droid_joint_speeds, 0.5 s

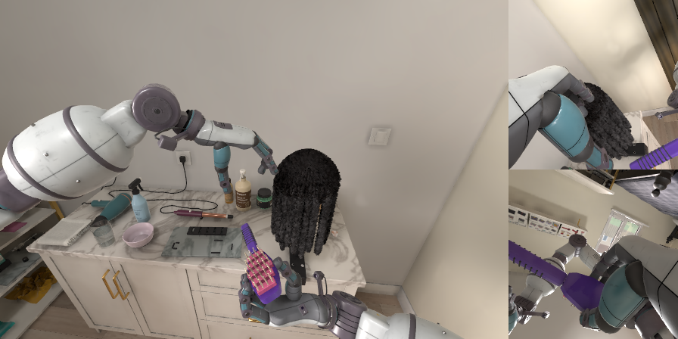R joints 43 47 -65 113 -2 55 -108, 440 20 344, 3 44 90, -39 83 -40, 53, tips 20 19 153, 29 92 155, 5 93 155. L joints 83 52 -52 118 92 -61 -5, 608 67 480, 15 -26 -95, -38 88 -30, 90, tips 21 2 154, 30 -121 156, 6 -96 154. Torso joints 544. Base. Head 6 29. Camera 151 9 750, 87 9 -48, 10 -100 0

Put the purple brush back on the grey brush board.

[0.00, 0.00, 0.00, 0.00, 0.00, 0.00, 0.00, 0.68, 0.000, 0.000, 0.000, 0.000, 0.000, 0.000, 0.000, 0.000, 0.000, -0.44, 0.19, 0.04, 0.04, 0.31, 0.31, -0.32, 0.39, 0.000, 0.010, -0.004, 0.000, 0.004, -0.004, 0.000, 0.005, 0.002, 0.000, 0.000, 0.000, 0.000, 0.00, 0.00]
